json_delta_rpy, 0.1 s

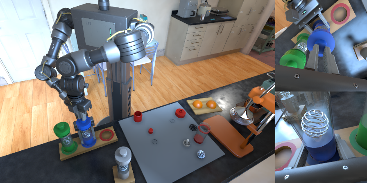R 552 122 41, 67 66 -35, 70 -71 0, 56. L 553 122 232, 0 0 -100, 11 99 0, 13. Base. Camera 945 514 835, -73 -22 -65, -34 94 5

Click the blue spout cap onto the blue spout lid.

{"right": {"grip": 0.42}, "left": {"position": {"x": -3.1, "y": 2.4, "z": 5.1}, "rotation": {"roll": 0.1, "pitch": 0.4, "yaw": 2.3}, "grip": 0.48}}
